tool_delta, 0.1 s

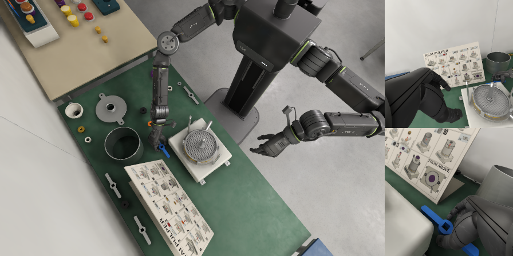R -79 1072 307, 32 91 -25, -62 0 -78, 22, tips 13 16 104, 13 64 105, 5 36 62, -9 34 56, -18 33 50. L 287 742 230, -36 89 28, 61 0 79, 26, tips 13 -13 105, 13 -66 105, 5 -37 62, -8 -34 55, -18 -33 50. Base. Camera 1844, 7 93 36, 100 -7 0

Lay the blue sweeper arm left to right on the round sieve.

R500500501500500500494t500505500i500495500m500500501r500500500l500500500 L500500500500500500501t500500500m500500500r500500500l501500500 B500500500
